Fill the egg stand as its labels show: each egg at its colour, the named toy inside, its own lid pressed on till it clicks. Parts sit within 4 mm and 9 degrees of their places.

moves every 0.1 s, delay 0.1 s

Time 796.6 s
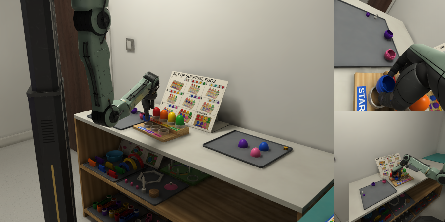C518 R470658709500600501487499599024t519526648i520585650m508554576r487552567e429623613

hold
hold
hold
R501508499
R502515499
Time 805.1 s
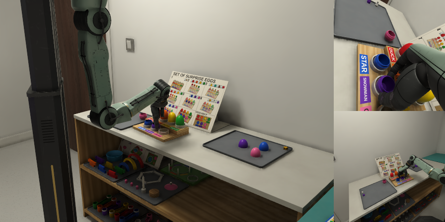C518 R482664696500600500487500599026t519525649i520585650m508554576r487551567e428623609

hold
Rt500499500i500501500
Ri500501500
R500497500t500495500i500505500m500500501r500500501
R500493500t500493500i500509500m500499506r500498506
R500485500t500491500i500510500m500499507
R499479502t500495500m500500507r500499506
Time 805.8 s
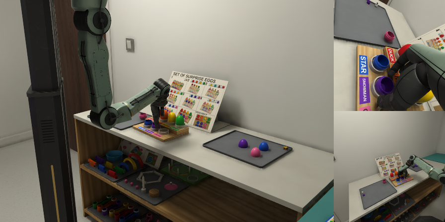C518 R482660696500600500487500599038t519517649i519595650m508553581r487549572e429623610

R492481512m500500507r500499506
R483488525m500499506r500499506
R476496535m500499505
R472501541
R472503543
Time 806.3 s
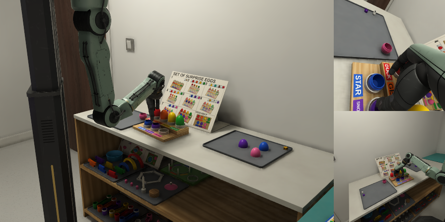C518 R472655711500600499487501599041t519514649i519597650m508552589r487548579e431622615

R475503544
R479503546
R483503549
R489504550
R494505548
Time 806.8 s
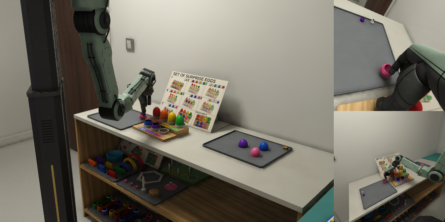C518 R461657737500600499487501599041t519514649i519597650m508552590r487548579e436619631

R498507537
R499509524
R500507512
hold
hold
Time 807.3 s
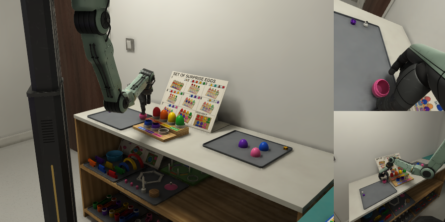C518 R460660749500600500487501599041t519514649i519597650m508552590r487548579e438616641

hold
R500510500t500502500i500499500
R500520500t500505500i500495500
R500518499
R500510500t500505500i500495500
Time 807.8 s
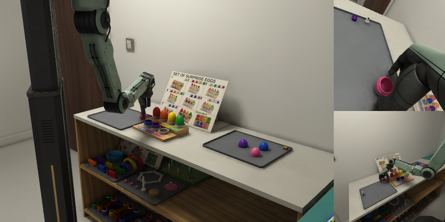C518 R460666749500600500487500599036t519518649i519594650m508552590r487548579e438616640

R500504500t500504500i500494500
Rt500504500i500494500
Rt500504500i500494500
Rt500504500i500494500
Rt500504500i500494500
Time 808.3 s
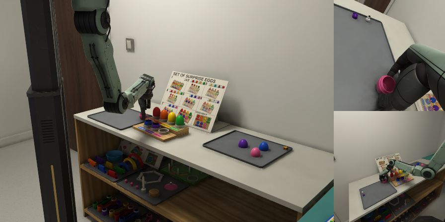C518 R460667749500600500487500599026t519524649i520586650m508552590r487548579e438616640

Rt500501500i500498500
Rt501506499i501493499m500500499r500500499
Rt501511498i502488497m500499496r500500497
R500498499t501515497i502485496r500500496
R501490498m500500496
R502481495t501516497i502485497m500500496r500500497
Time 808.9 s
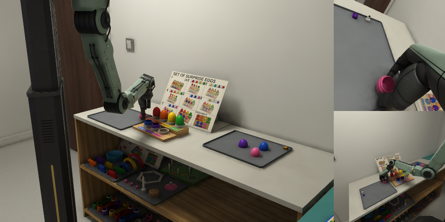C518 R460667749500600500487500599023t519525649i520583650m508552586r487548576e438616639

R504474484m500500496r500500497
R507471472m500500496r500500497
R510477462m500500496r500501497
R512485456m500500496r500501497
R513492453
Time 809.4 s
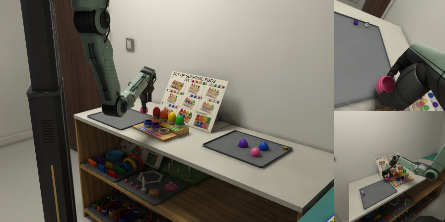C518 R464654735501600501487499599023t520525649i520583650m508552579r487549571e436620629

R513496453m500501498r500501497
R515498453
R518497454
R522497455m500501499r499502499
R525497457
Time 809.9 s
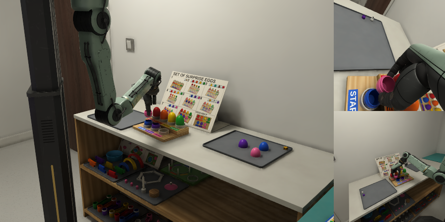C518 R473651709500600501487499599024t520525649i520583650m508553577r487550568e431623614

R528498460
R530499462
R531506465
R528514469
R519520479
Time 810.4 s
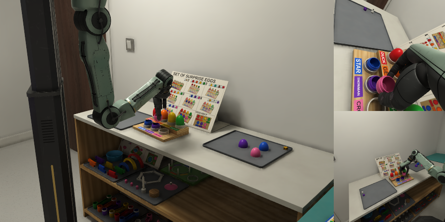C518 R488651688500600501487499599024t520525649i520583650m508554576r486552567e431623610

R509521490
R503514497
hold
hold
hold
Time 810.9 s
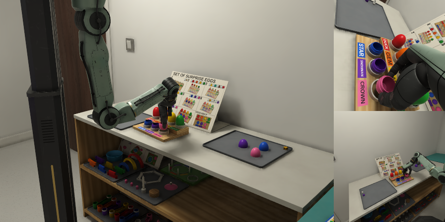C518 R492658684500600500487500599024t520525649i520583650m508554576r486552567e431623610

R501508499
R501515499
R500513499
R500507499
R500503500
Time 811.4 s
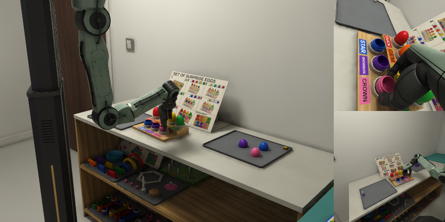C518 R492663684500600500487500599024t520525649i520583650m508554576r486552567e430623609

hold
hold
hold
Rt500508499i501492499
R500501500t500499500i500499500
Ri500501500
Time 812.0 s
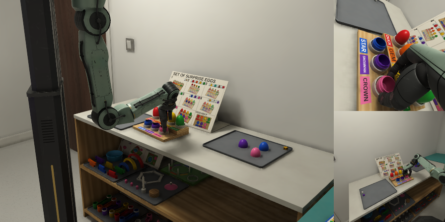C518 R492664684500600500487500599025t519524649i520584651m508554576r486552567e430623609

hold
Rt500499500i500501500
Ri500501500
R500497500t500495500i500505500m500500501r500500501
R500493500t500494500i500508500m500499506r500498505
R500485500t500496500m500500507r500499506
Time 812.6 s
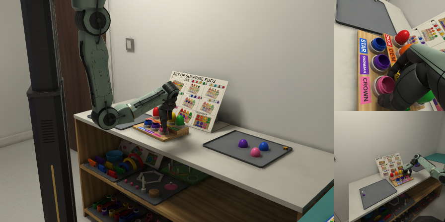C518 R492663684500600500487500599033t519519649i520590651m508553578r486551569e430623609

R502477499t500499500i500503499m500500507r501499506
R510472497500502500500t500502500m500500507r501499506
R521469493500505500500m500499506r500498505
R536469488500509501500r500498504
R549469485500514501500
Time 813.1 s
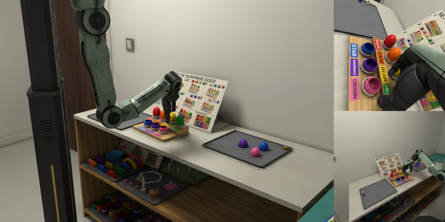C518 R501647680500600501495499600034t519520649i520593650m508552589r486549578e438622612

R555471483499517500500
R556473482499518500500r500500501
R555474482499519500500
R555474483500520499500m500500501
R556474483500520499500
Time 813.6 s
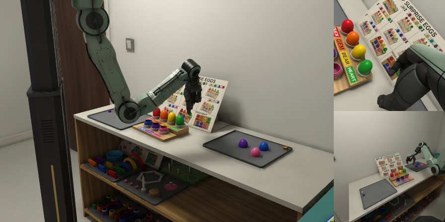C518 R532632671499600500530500595034t519520649i520593650m508552589r487548580e457617616

R556473482499521499500
R556473482499522499500
R556474483500522499500
R556474483500522499500
R557474482499523499500
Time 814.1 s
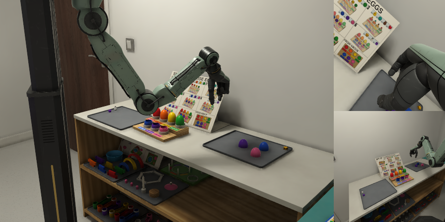C518 R563617660499600500566500575034t519520649i520593650m508552590r487548580e478607618

R556474482499523499500
R556473483500522499500
R556473483500522498500
R556474483499522498500
R556474483499521499500
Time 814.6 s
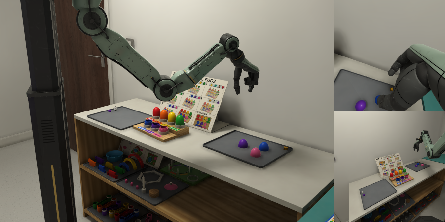C518 R595602650499600500591501540034t519520649i520593650m508552590r487548580e498590619

R555474484499520499500
R551476485499517498500
R546478486500515498500
R540481488500513498500
R533485491499510498500
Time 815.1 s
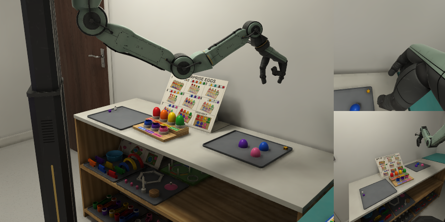C518 R622589641499600501600501510034t519520649i520593650m508552590r487548580e515566620

R528489493499508498500
R528490493500508499500
R525492494500506499500
R520496495499504498500
R517500496499503499500
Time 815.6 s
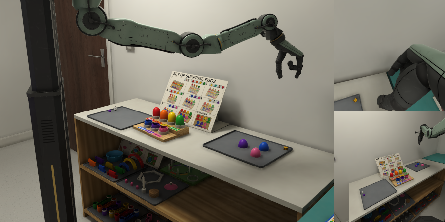C518 R636584637499600500600501497034t519520649i520593650m508552590r487548580e522544620

R511501498500502499500
R504500500
hold
R501501502
hold
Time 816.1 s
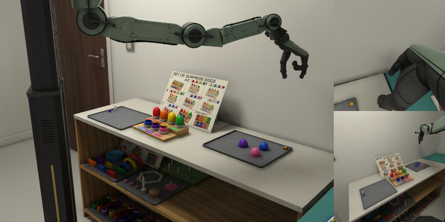C518 R639584636500600500600500495034t519520649i520593650m508552590r487548580e524537620

hold
hold
R500501500
R500504500e500505500
R500508500e500510500
R500512500e500513500
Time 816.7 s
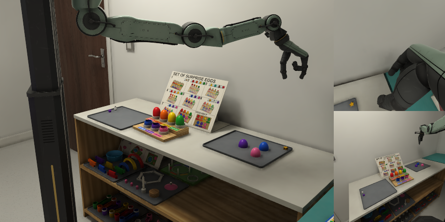C518 R639586636500600500600500495034t519520649i520593650m508552590r487548580e524540620

R500515500e500515500
R499520500e500519500
R500523500e500520500
R500524500e500521500
R500520500e500519500
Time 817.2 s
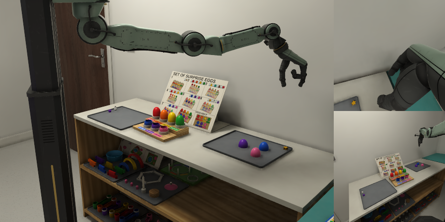C518 R639597636500600500600500495034t519520649i520593650m508552590r487548580e524550620

R500517500e500517500
R500516500e500517500
R500517500e500519500
R500519500e500520500
R500520500e500520500
